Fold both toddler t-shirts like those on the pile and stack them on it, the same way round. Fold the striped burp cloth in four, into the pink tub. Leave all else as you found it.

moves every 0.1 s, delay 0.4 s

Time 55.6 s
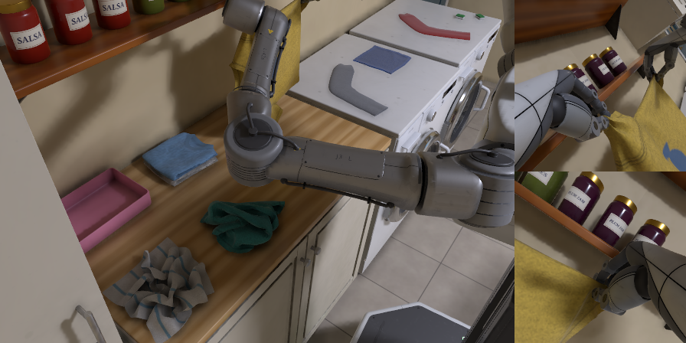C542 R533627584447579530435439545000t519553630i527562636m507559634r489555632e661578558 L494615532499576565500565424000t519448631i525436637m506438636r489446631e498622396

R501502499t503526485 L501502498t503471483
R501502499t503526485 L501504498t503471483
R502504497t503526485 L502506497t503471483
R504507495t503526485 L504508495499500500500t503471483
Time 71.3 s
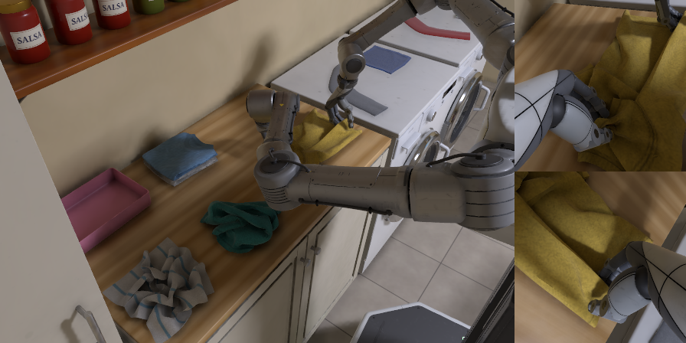C542 R574722554545584468432555549018t516533635i525568635m507568635r489569632e636611568 L517722517532591473514468406018t516466635i525432635m506432636r489432631e513661419

R494491503t499496499i500504500m500504500r500504500 L498491499t499504500i500496500m500496500r500496500
R494491503t500499500i500501500m500501500r500501500 L497490498t500501500i500499500m500499500r500499500
R494491503t499496500i500504500m500504500r500504500 L497490498t499504499i500496500m500496500r500496500
R494491504501500501500t500498500i500501500m500501500r500501500 L497489498501500501500t500501500i500499500m500499500r500499500
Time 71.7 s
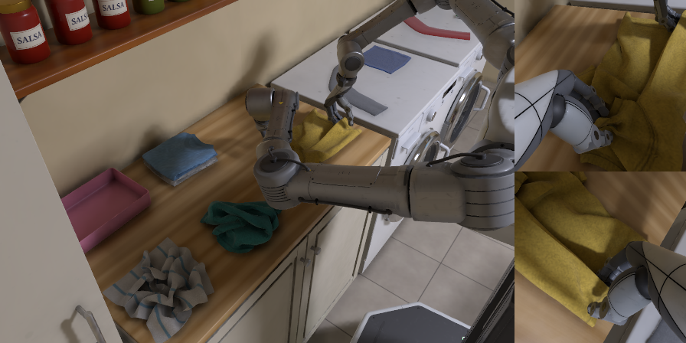C542 R572720555545584468432555549024t515530635i525571635m507571635r489572632e636610568 L517721518532591474514468406024t515470635i525429635m506429636r489429631e512660419

R495490504503499505500t499495500i500504500m500505500r500504500e500493499 L497488497503499503500t499504500i500496500m500496500r500496500e495494495
R495489504505499507500t500499500i500501500m500501500r500501500e504491499 L496488496505498505500t500501500i500499500m500499500r500499500e493495489
R495488503506498508500t499496500i500504500m500504500r500504500e506492499 L495487494506498506500t499504500i500496500m500496500r500496500e493497487
R495488504506498508500t500499500i500501500m500501500r500501500 L495487492506499506500t500501500i500499500m500499500r500499500e493499485
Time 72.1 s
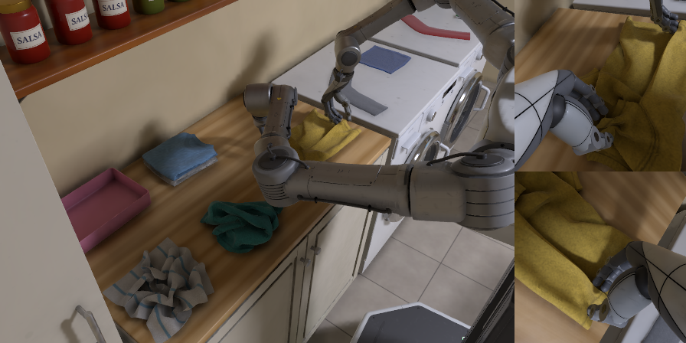C542 R570717556545584468432555549031t515527635i525575635m507574635r489575632e636609567 L515717518532591473514468406030t515472635i525426635m506426636r489426631e512658419

R494488505505498508500t499496500i500504500m500504500r500504500 L494487491506499506500t499504500i500496500m500496500r500496500e493499485
R494487506505498508500t500499500i500501500m500501500r500501500 L493486491506498506500t500501500i500499500m500499500r500499500e493498484
R494487507505498508500t499496500i500504500m500504500r500504500 L492485489506498506500t499504500i500496500m500496500r500496500
R493487506505498508500t500499500i500501500m500501500r500501500 L491485488506499506500t500501500i500499500m500499500r500499500
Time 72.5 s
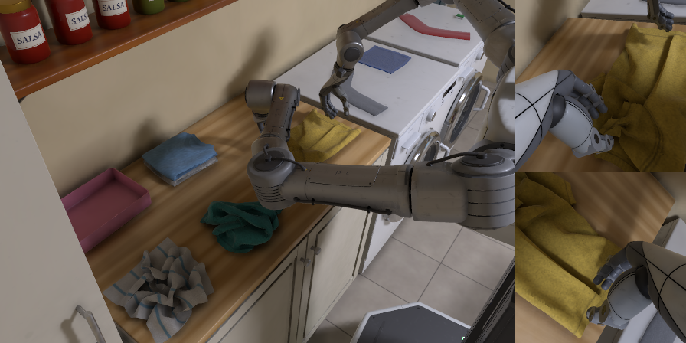C542 R567713559537589474427546550037t514524634i525578636m507578635r489578632e638605567 L513712517526594480518475405037t514475634i525423635m507423636r489422631e509656414

R493486507506498508500t499496500i500504500m500504500r500504500 L490484487506499506500t499504500i500496500m500496500r500496500
R493485507506498508500t500499500i500501500m500501500r500501500 L489483487505498506500t500501500i500499500m500500499r500499500
R493485508505498508500t499496500i500504500m500504500r500504500 L488483486505498506500t499504500i500496500m500496500r500496500
R492485509505498508500t500499500i500501500m500501500r500501500 L487482485506499505500t500501500i500499500m500499500r500499500
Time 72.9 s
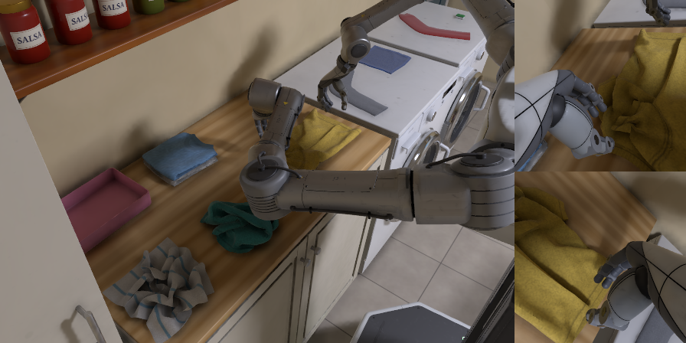C542 R564708563527595482420533551044t514521634i525581636m507581636r489582632e642602567 L510707514518598489522485404043t514478635i525420635m507419636r489419631e505655405

R492485509505498508500t499496500i500503500m500503500r500503500 L487481484506499505500t499504499i500496500m500496500r500496500
R492484509505498508500t500499500i500501500m500501500r500501500 L486481483506498506500t500501500i500499500m500499500r500499500
R492484509506498508500t499496500i500503500m500503500r500503500 L485480482505498506500t499504500i500496500m500496500r500496500
R493486508505499507500 L488483484504499505500
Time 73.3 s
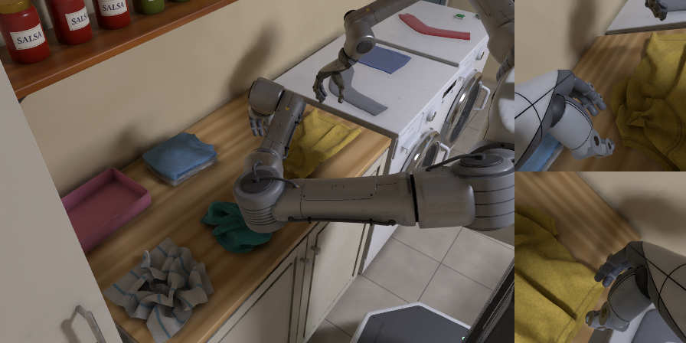C542 R560702567516598490416519550050t513518635i525584636m507584636r489585632e646599567 L504700509508600497525495403048t513481635i525417635m507417635r488416631e502654397

R496492504i500502500 L494491491
R499497500 L499497497501500501500
R500499499500500501500 L500499500
hold
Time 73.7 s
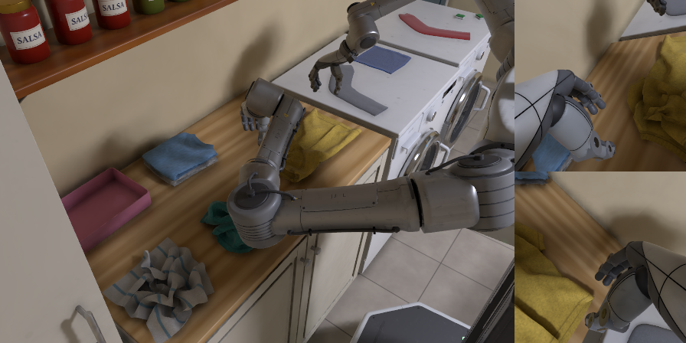C542 R556696572504600498413504548055t513515635i525587636m507587636r489587632e650598566 L498692503500600506527506404055t513485634i525413635m507413635r488413631e500653386

hold
R497504501499500497500t500501500i500499500m500499500 L507506499500497500500
R493510503498500495500t500505499i500497500m500498500r500498500 L514513499499493499500
R491513504497500495500t500501500i500499500 L516517500499492499500
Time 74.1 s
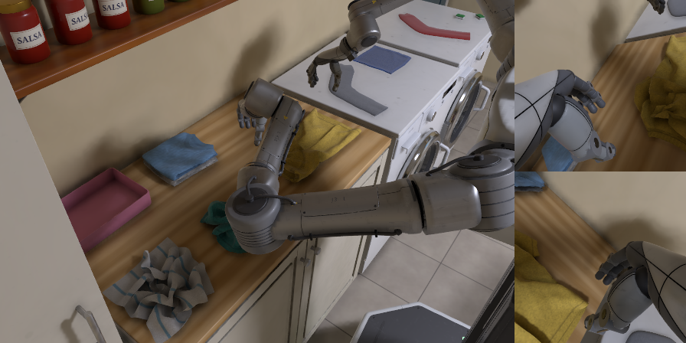C542 R554694573500600500412500548059t512513635i525588636m507588636r488589632e650598566 L496689501497600509527509404059t512487634i525411635m507411635r488411631e500652384

R492512505497501495500t500502500i500498500m500498500r500497500 L516517501499492499500
R493511504497501494500t500508499i500495499m500496499 L516516501499493500500
R494511503497501494500t500500499i500499500m500499500r500498500 L515514500499493500500
R494510504497500495500t500504500i500497500m500498500 L514514500499492499500e505511510
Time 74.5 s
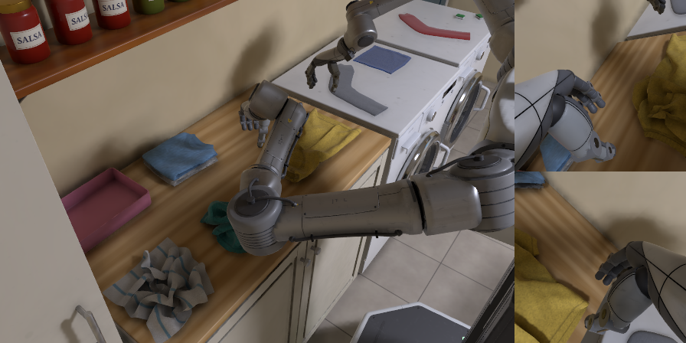C542 R553696574504600498412504548057t513514634i525587636m507588636r488588632e647599567 L499692501497600508532508406059t512487634i525411635m507411635r488411631e501655385

R494510504497500495500t500499500i500499500r500498500e481511499 L513514500499492499500
R494510503497501495500t500504500i500498500e481511499 L513514500499493500500
R494509502498501495500t500501500m500499500r500498500 L512513500498493500500
R495510502498501495500t500503500i500498500 L511513499498492499500
